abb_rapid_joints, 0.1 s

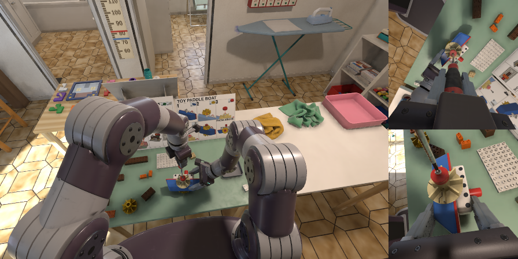R joints 7 36 71 67 88 42 7, 384 -76 69, 13 66 -74, 99 -17 1, 69. L joints -34 18 28 95 0 38 146, 382 -31 275, 1 -1 -100, 93 37 1, 30. Torso joints 770. Base. Camera 17 -15 901, 63 -12 -77, -19 -98 0
T_ROB_R: MoveAbsJ [6.5,36.2,71.0,67.0,87.9,42.2,7.3], vmax, fine, tool0;
T_ROB_R: g_MoveTo 69.4;
T_ROB_L: MoveAbsJ [-34.3,18.2,28.2,94.7,0.1,37.7,146.1], vmax, fine, tool0;
T_ROB_L: g_MoveTo 30.4;
Set_torso [769.6];
Set_base [0.0,0.0,0.0];

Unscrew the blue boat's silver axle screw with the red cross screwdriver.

T_ROB_R: MoveAbsJ [6.5,36.2,70.8,67.2,87.7,42.3,7.5], vmax, fine, tool0;
T_ROB_R: g_MoveTo 59.1;
T_ROB_L: MoveAbsJ [-34.3,18.7,28.6,94.7,0.3,37.0,146.2], vmax, fine, tool0;
T_ROB_L: g_MoveTo 20.7;
Set_base [-0.1,0.0,0.0];
